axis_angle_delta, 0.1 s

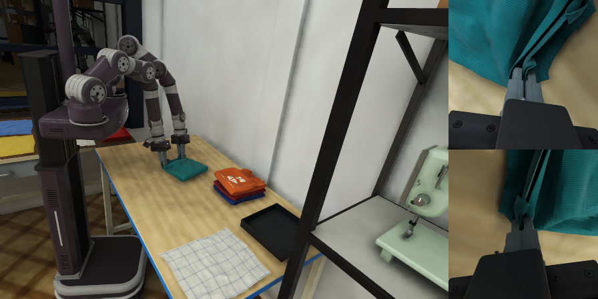R 322 85 36, 21 -14 -97, 84 -48 25, 4. L 417 172 38, 12 -23 -97, -85 49 -22, 6. Base. Camera 385 -1184 711, 18 89 -41, 98 -15 11

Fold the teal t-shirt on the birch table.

right position: -0.1 0.1 0.0; rotation: -0.49 -0.30 0.82 0.1; gripper: 0.3
left position: 0.0 0.0 0.0; rotation: 0.69 -0.54 0.48 0.1; gripper: 0.7
base: 0.0 0.0 0.0
